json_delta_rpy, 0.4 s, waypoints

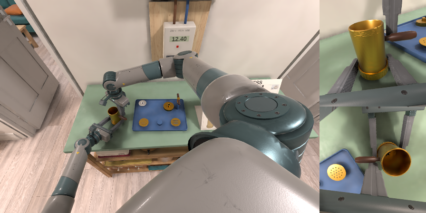R 609 -230 923, 2 0 -100, 99 15 2, 0. L 649 -198 857, 33 -89 -31, -94 -34 0, 71. Base. Head -44 52. Camera 109 -56 1610, 44 -43 -79, -69 -72 0

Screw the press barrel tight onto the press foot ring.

{"right": {"position": {"x": 29.0, "y": 91.1, "z": -1.1}, "rotation": {"roll": -0.1, "pitch": 0.8, "yaw": 1.7}}, "left": {"position": {"x": 1.0, "y": 1.3, "z": -0.2}, "rotation": {"roll": 0.0, "pitch": -0.1, "yaw": 0.1}, "grip": 0.47}, "base": {"forward": 0.1, "left": 0.1, "turn_left": 0.0}}
